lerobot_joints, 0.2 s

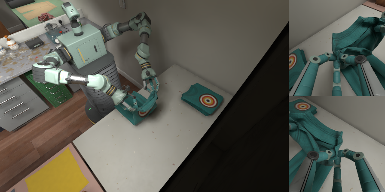R joints 117 24 -123 84 -110 36 -33, 723 -83 194, 71 32 -63, 23 -95 -21, 1, tips 0 -11 143, 6 5 141, -6 5 141. L joints 119 23 -125 85 -111 36 -29, 719 76 195, 71 -30 -64, -22 -95 20, 2, tips 0 10 143, 7 -5 142, -7 -4 142. Torso joints 245. Base. Camera 1128 -337 901, -48 39 -78, 68 73 -6
{"right_j1.pos": 117.3, "right_j2.pos": 24.1, "right_j3.pos": -123.2, "right_j4.pos": 84.3, "right_j5.pos": -110.2, "right_j6.pos": 36.1, "right_j7.pos": -32.6, "right_grip.pos": 1, "right_thumb_x.pos": 0.0, "right_thumb_y.pos": -10.5, "right_thumb_z.pos": 143.2, "right_index_x.pos": 5.7, "right_index_y.pos": 4.6, "right_index_z.pos": 141.2, "right_middle_x.pos": -6.0, "right_middle_y.pos": 5.1, "right_middle_z.pos": 141.4, "left_j1.pos": 118.8, "left_j2.pos": 22.6, "left_j3.pos": -125.0, "left_j4.pos": 85.4, "left_j5.pos": -111.4, "left_j6.pos": 36.2, "left_j7.pos": -29.2, "left_grip.pos": 1, "left_thumb_x.pos": 0.0, "left_thumb_y.pos": 10.3, "left_thumb_z.pos": 143.2, "left_index_x.pos": 7.0, "left_index_y.pos": -4.6, "left_index_z.pos": 141.6, "left_middle_x.pos": -7.1, "left_middle_y.pos": -4.3, "left_middle_z.pos": 141.8, "t1.pos": 245.1, "forward.pos": 0.0, "left.pos": 0.0, "turn_left.pos": 0.0}

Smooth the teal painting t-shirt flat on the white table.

{"right_j1.pos": 115.5, "right_j2.pos": 22.6, "right_j3.pos": -122.3, "right_j4.pos": 78.9, "right_j5.pos": -105.5, "right_j6.pos": 35.6, "right_j7.pos": -38.6, "right_grip.pos": 14, "right_thumb_x.pos": 0.0, "right_thumb_y.pos": 12.3, "right_thumb_z.pos": 128.1, "right_index_x.pos": -18.8, "right_index_y.pos": -10.4, "right_index_z.pos": 119.3, "right_middle_x.pos": 18.1, "right_middle_y.pos": -10.4, "right_middle_z.pos": 120.4, "left_j1.pos": 117.1, "left_j2.pos": 21.4, "left_j3.pos": -124.3, "left_j4.pos": 80.4, "left_j5.pos": -106.8, "left_j6.pos": 35.6, "left_j7.pos": -34.8, "left_grip.pos": 15, "left_thumb_x.pos": 0.0, "left_thumb_y.pos": -12.6, "left_thumb_z.pos": 128.0, "left_index_x.pos": -18.9, "left_index_y.pos": 11.3, "left_index_z.pos": 118.7, "left_middle_x.pos": 18.8, "left_middle_y.pos": 10.8, "left_middle_z.pos": 119.1, "t1.pos": 245.1, "forward.pos": -11.6, "left.pos": 0.0, "turn_left.pos": 0.0}
